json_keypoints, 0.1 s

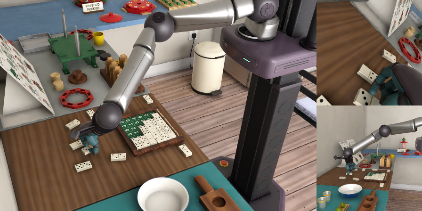R 689 -12 23, 0 -1 -100, 23 -97 1, 11, tips 18 29 107, 18 64 108, 6 45 63, -10 41 57, -21 41 52. Base. Camera 910 896 869, -38 -72 -58, -89 45 3
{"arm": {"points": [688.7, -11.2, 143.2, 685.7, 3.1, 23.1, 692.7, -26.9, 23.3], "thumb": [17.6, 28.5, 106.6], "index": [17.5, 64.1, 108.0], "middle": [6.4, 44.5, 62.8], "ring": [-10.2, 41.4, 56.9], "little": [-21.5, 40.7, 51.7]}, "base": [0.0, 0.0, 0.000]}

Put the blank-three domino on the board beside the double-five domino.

{"arm": {"points": [642.9, -26.1, 162.4, 640.4, -17.4, 42.3, 644.1, -37.1, 42.5], "thumb": [17.5, 34.3, 103.5], "index": [18.8, 56.1, 104.7], "middle": [6.4, 44.6, 62.7], "ring": [-10.4, 41.6, 56.7], "little": [-21.1, 40.7, 51.6]}, "base": [-0.1, 0.1, 0.000]}
